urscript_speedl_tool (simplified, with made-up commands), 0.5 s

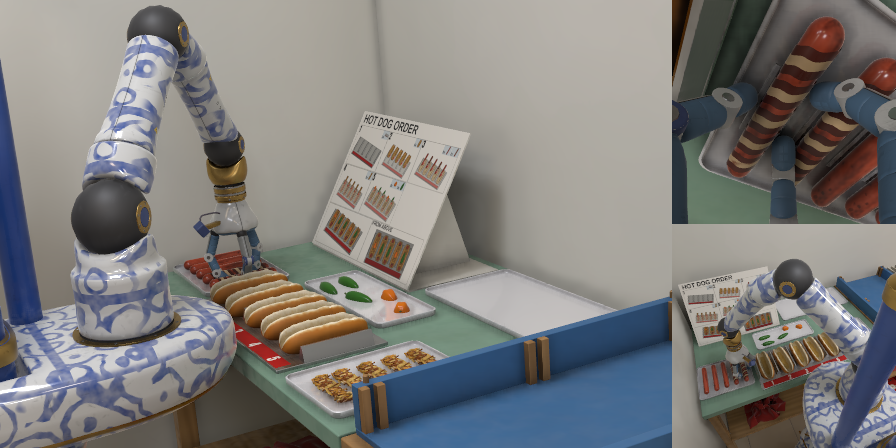R -235 591 2003, 1 100 -1, -41 1 91, 40, tips 0 -28 146, 25 14 146, -25 14 146. Base. Camera 609, -2 24 97, 100 9 0

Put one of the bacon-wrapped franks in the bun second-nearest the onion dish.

speedl(in_tool([0.000, 0.000, 0.002, 0.00, 0.00, 0.00]), a=5)
rq_move(225)
set_thumb([0.000, 0.013, -0.003])
set_index([-0.013, -0.008, -0.004])
set_middle([0.015, -0.009, -0.004])
set_base([0.000, 0.000, 0.000])
